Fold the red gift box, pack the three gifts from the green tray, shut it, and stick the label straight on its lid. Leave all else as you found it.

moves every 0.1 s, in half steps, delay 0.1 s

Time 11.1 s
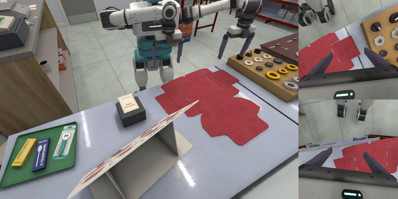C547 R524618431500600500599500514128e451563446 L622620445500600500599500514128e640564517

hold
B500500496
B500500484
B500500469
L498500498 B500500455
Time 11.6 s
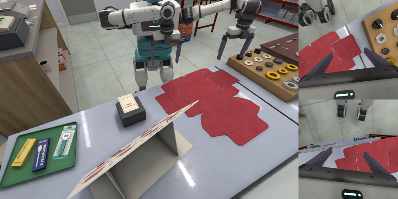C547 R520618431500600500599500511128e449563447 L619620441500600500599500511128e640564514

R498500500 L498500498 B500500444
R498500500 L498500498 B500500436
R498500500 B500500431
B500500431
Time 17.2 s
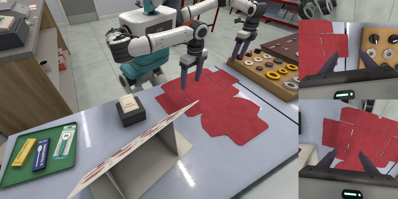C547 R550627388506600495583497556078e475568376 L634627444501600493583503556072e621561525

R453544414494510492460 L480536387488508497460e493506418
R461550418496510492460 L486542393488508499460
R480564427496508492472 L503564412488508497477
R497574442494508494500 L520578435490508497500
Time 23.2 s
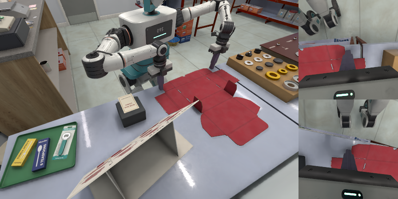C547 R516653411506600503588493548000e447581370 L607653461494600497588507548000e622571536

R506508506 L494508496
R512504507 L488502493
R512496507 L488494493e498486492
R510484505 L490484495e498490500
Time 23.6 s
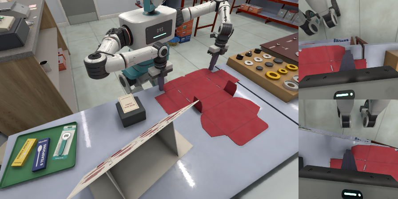C547 R516653412505600503588494548000e449581370 L606653461495600497588506548000e622570535

R512468505 L488470495e496488500
R516460507 L484462493e496486500
R521460511 L479460491498500504500
R525462513504500494500 L475464487496500506500
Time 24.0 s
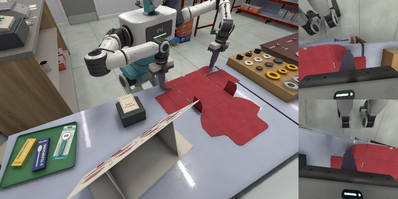C547 R518646413505600503588495547000e451577370 L604645460495600497588506548000e621567535

R529468514505498490500 L473468485495500510500
R533472516507500486500 L467472484493500512500
R545472524509500483500 L457474478491500517500
R556476529511500481500 L446476471491502519500
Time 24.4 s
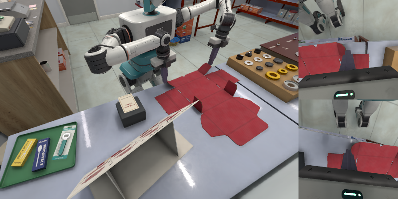C547 R524638416513599507587486547000e452575371 L598638457488599493587514548000e621566535

R562488533511500481500 L442488469491502521500
R562502533509500483500e528506500 L440502467491500519500e503498486
R560516531507500488500 L440516467493500514500
R556526529505500490500 L442526469495500510500
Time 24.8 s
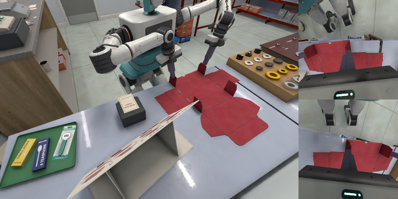C547 R535636422524596513585473546000e457575371 L587636451476596487584527546000e621565533

R549540525 L450540473
R543550522 L459550478
R535556518 L465554482
R525554515 L473552487e502506466
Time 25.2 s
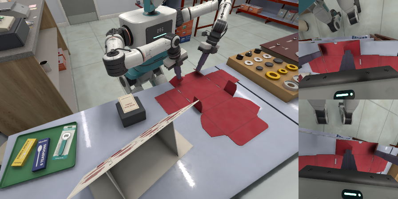C547 R546644428527595515584470545000e467579371 L577644445473595486584530546000e622566524

R513536509 L486536493e501502480
R506512504
R504490500 L498480500502492500500
R506476498 L498456500506482502500
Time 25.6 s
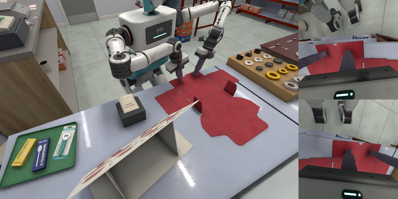C547 R548650429527595514584470545000e472583372 L574650444474595485583530547000e622567519

R506468494 L500456500510474499500
R506466494 L500470498512470499500
R508466492 L500478498512468499500
R509468489500500500540 L502480500510466497540e488470493
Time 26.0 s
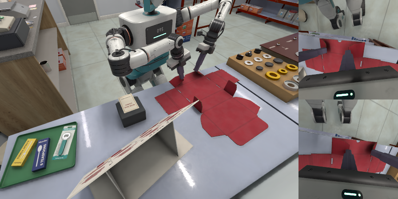C547 R550642428527595515584469545000e472579372 L574641443477597488570525567000e620561518

R511472485500500500540 L502478500510466497540
R513478479500500500540 L500478500510466497540
R517484477500500500540 L502478502510466497540
R519488475498500502540e510486505 L504480504510466497540
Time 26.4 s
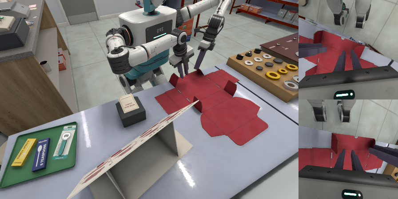C547 R552637424527595515584469545034e472578373 L574637443482598489552519583032e618556517

R519492473496500506540 L506482504510466497540
R517496473495500510538 L510482507510466497533
R517500473495500510500 L512484507508466498500
R519500473493500510500 L515488509508466498500
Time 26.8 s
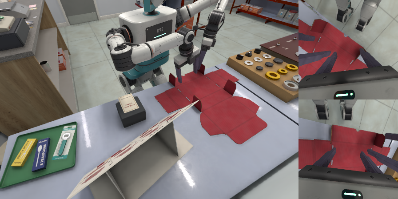C547 R557636418521597512585476546100e477575374 L576632445487599493526511596093e616551517

R518502471493500510500 L517492509508466496500e490480505
R519506473495500510500 L519496509508466496500e488480505
R517510475495500510500 L519498509506466496500
R515514475495500510500 L519500511506466496500
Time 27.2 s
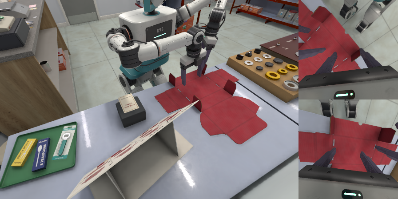C547 R560637412513599508587485547100e482574377 L580631447491599495503505600093e614548518

R515518477492500508500 L519502513506466496500
R513524481492500508500 L519504511506464496500e500498504
R509528487495500510500 L521504511506464494500e506508502
R506532492495500510500 L521504511506466494500
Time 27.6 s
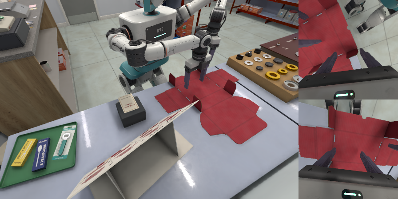C547 R563641408506600503588494548100e488574379 L584631449495600497475501597093e613546519

R504532494492500508500 L519504511504466494500
R504528496494500508500 L517502509504468494500
R504518498496500506500 L510502505502480496500
hold
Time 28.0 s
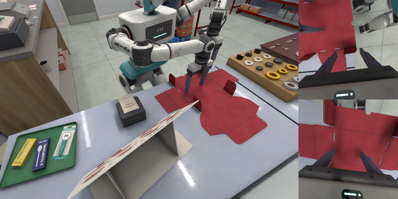C547 R564648407498600499588502548100e495577383 L588632451500600500452500588093e613546520

hold
hold
R498518506 L500530502
R497534512 L500560504
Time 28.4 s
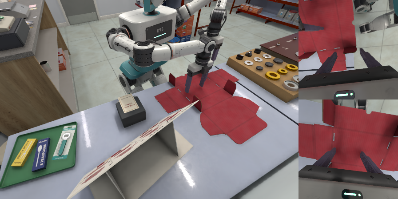C547 R564648407498600499588502548100e495577383 L588633451501600500452501588093e613546520

R497534510 L500572506e523542487
R496526504 L500564504
R494532502 L504530496
R494540502 L511492483
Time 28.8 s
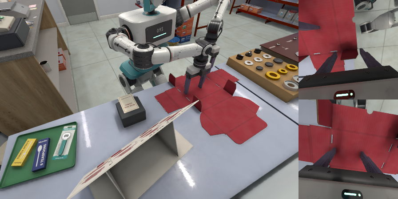C547 R564653408500600499588500548099e494579382 L588647453500600500452500588093e617553517

R492540502 L515468475
L516458471
L520458463
L525464453
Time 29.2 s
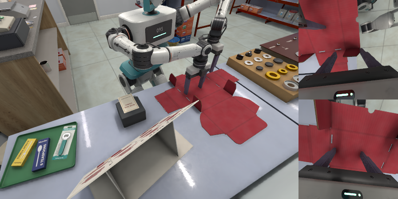C547 R564653408501600499588500548099e494580382 L590639448500600501452500588094e616552515

L531474444
L533486442e490494465
L535498440
L535510442
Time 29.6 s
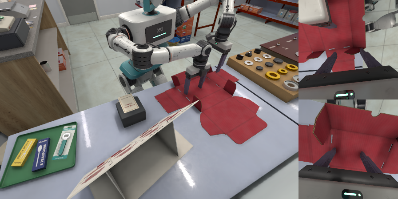C547 R564653408501600499588500548099e494580382 L596633438500600501452499588094e614550509

L533524444
L531528448
L529496450
L531460444
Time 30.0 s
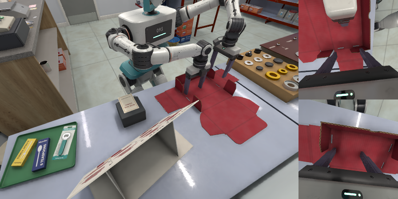C547 R564653408501600499588500548099e494580382 L603634425500600501452499588093e613553498

L540460426e475498447
L547490413e472516425
L544526419e476532427
L535556438
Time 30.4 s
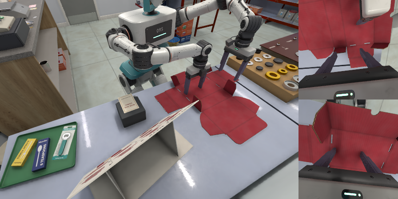C547 R564653408500600499588500548099e494580382 L611631409500600500452499588093e607557483

L522584465
L509594487
L498554506
L493502516500500500500
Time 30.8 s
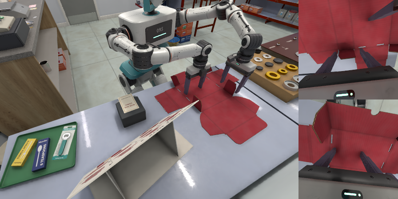C547 R564653408500600499588500548099e494580382 L613646406500600500452500588093e608565479

L491468519502502502500
L489458523504500504500e499470516
L484462531508500504500
L478468539510502505500
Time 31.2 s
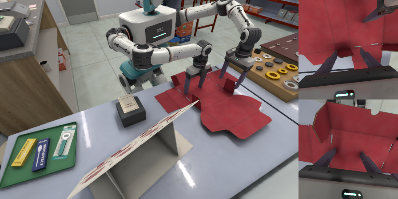C547 R564653408500600499588500548099e494580382 L611637410500600501452499588094e608559483

L477478549510506507500
L477486555510510505500
L479500559510520505500
L481512559510528505500
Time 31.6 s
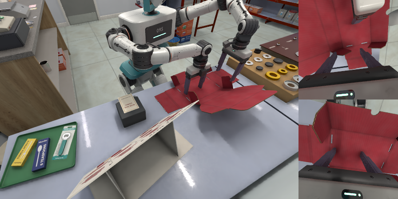C547 R564653408501600499588500548099e494580382 L607632418498600504458496590094e610556489

L483524559512532505500e512498529
L485534555512530503500
L490534535510518503500
L499530514
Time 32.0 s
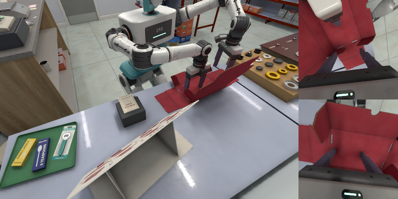C547 R564653408501600499588500548099e494580382 L604633430500600506478494597092e613554498

hold
hold
R489500513500500506460
R479462525500500506460 L502524502
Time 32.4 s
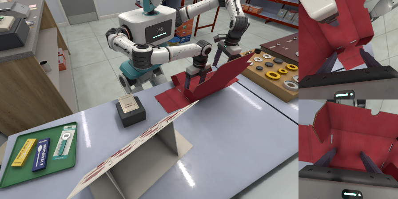C547 R563652409499600499588501548100e494579382 L604633429499600507478493597091e613554498

R464440542500500502460 L502524504508500504500
R445444557500500500460
R435454564502500500460e474462493
R434458566502500500460e476460497
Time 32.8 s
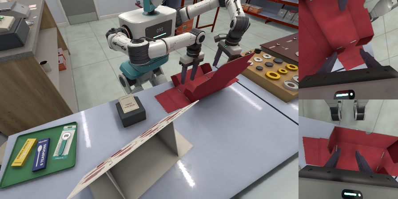C547 R554641419500600499588501548060e491574381 L604633430499600507479493597092e613554498

R429464564502500500460
R427472554502500502461
R431494518
R441512479
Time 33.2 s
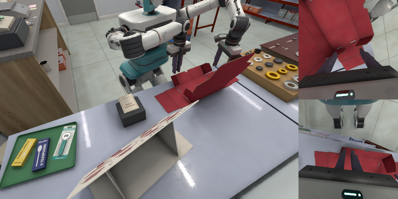C547 R536635431500600499588500548020e482566379 L604633430499600507479493597092e613554498

R474508457
R509494453
R527492452
R529500448500500500500 L500526502508498502500
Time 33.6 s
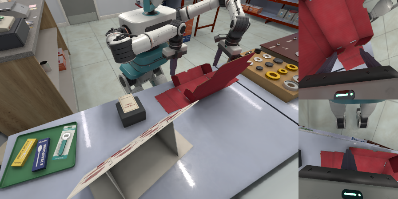C547 R534634423500600500588500548000e476568376 L604633430499600507479493597092e613554498

R529512446 L494526504506486502500
R525522451 L488526507506472504500
R516522469 L486526509506466504500
L486526509504466502500
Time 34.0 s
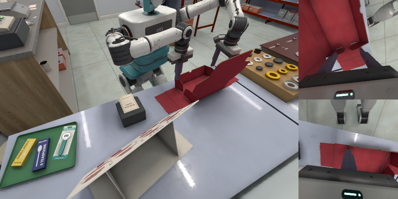C547 R539635413501600500588499548000e475570375 L602634430497600506466493594092e613554499

L492530506496476498500
R496506498 L498532504492488494500
R483480485 L496530500496496496500
R468454466e454476495 L488530499
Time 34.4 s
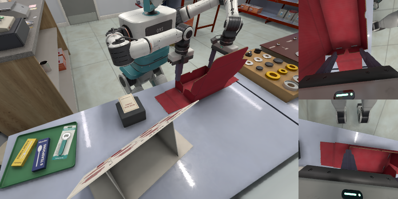C547 R538633411500600499588500548000e473570374 L600635430501600499453501588092e614553503

R451464445 L482532497
R436496429 L484534497502498502500
R432512422 L490534501
R432516422
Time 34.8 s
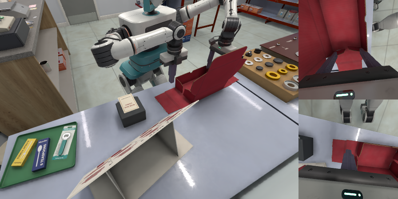C547 R527629399501600500588499548000e460569372 L597635429500600500453500588092e613552501

R436528425 L498532504
R442544429e424526504
R457568442 Le500502498
R472584460
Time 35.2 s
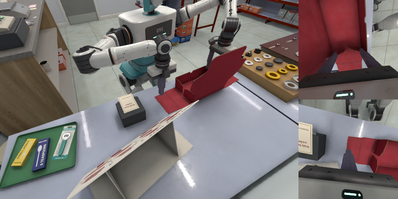C547 R512639382501600500588499548000e438578372 L597635429500600500452500588092e613552500

R489578481
R500558494
R504538498
R504522500
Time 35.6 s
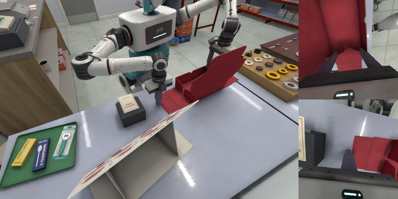C547 R510652380500600500588500548000e436583372 L597635429500600500452500588092e613551500

R510510503
R516504507
R516498507
R510490503502500498500
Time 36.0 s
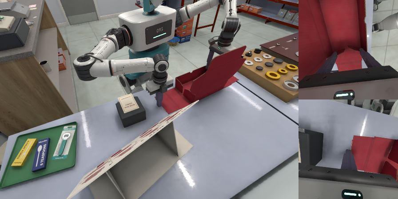C547 R511653380499600499588501548000e437584371 L596635429500600500452500588092e613551500

R510482503509500485500
R510478503516500471500
R510478505518500465500
R512478505518500467500
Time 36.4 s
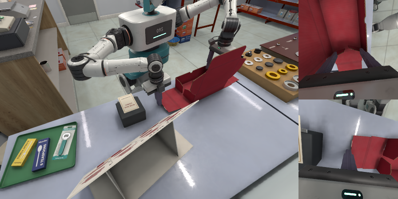C547 R512650380513599507587486547000e431584373 L596635429500600500452500588092e613552500

R514478507518500467500
R514480507518500467500
R514482507518500467500
R517486509520500467500
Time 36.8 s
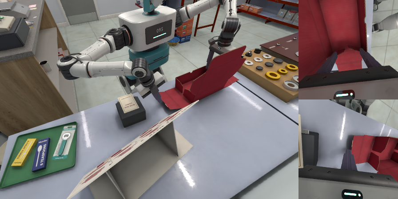C547 R513645381536591519580459544000e417587379 L596635429500600500452500588092e613552500

R523490513520500467500
R527496515516500469500
R523500511511500479500
hold
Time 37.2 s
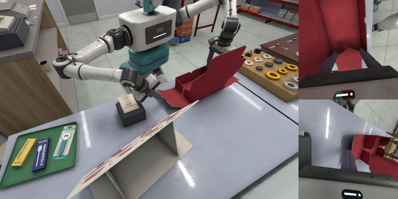C547 R517644383556577530568436537000e408590384 L596635429500600500452500588092e613552500

hold
hold
R518506503500498500500
R532508506500498500532
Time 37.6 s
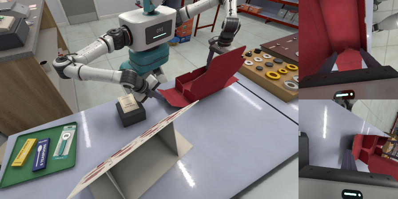C547 R518644384557577530567436537000e408590384 L596635429500600500452500588092e613552500

R537488512e529494480
R535464514e525484483
R537458518
R541462522
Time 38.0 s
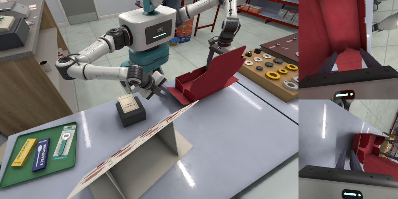C547 R525639386556577531567436537029e413589381 L596635429500600500452500588092e613551500

R545470524
R549476525 L502532504500500500486
R552484527
R554490527
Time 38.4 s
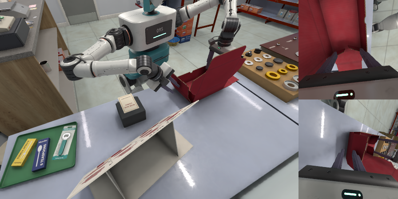C547 R535632392556577531567436537032e421587377 L596635429500600500452500588092e613551500

R554496527
R551504525 L504530504
R539508520 L502530504
R527514513 L502532504
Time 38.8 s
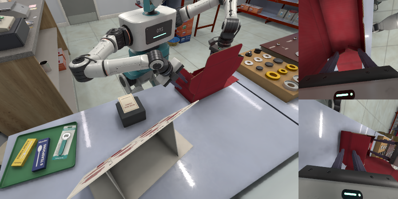C547 R546632398556577531567436537031e434586372 L597636429500600500452500588077e613552500

R519522509
R514530505e508506498
R508538504e506508498
R502544500498500504500e508510500
